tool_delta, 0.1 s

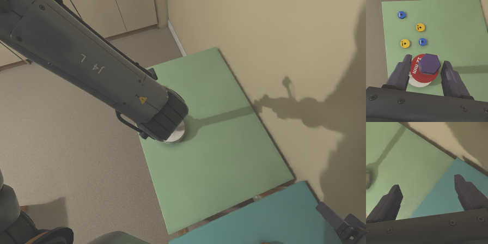R 442 539 -74, -1 80 60, 91 25 -33, 94. L -65 508 278, -4 80 60, 100 0 7, 54. Base. Head 19 69. Camera 855, 0 93 36, 100 0 0

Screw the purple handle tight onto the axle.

R500500500 L501500502500476499500 B500500500
